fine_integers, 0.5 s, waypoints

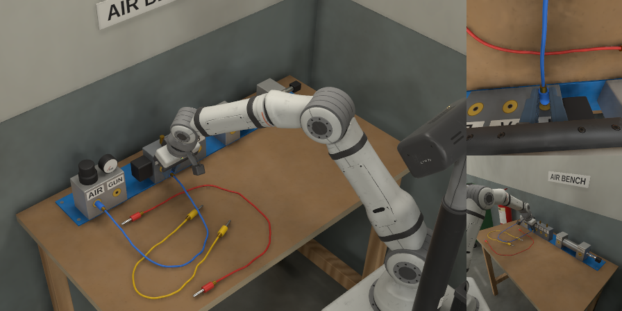R 680 239 58, 40 1 -92, -2 100 0, 14. Base. Camera -517 1037 1314, 58 -50 -64, -64 -77 1
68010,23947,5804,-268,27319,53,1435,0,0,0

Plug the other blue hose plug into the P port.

70364,23928,5987,-264,26908,141,6,19,3,-3
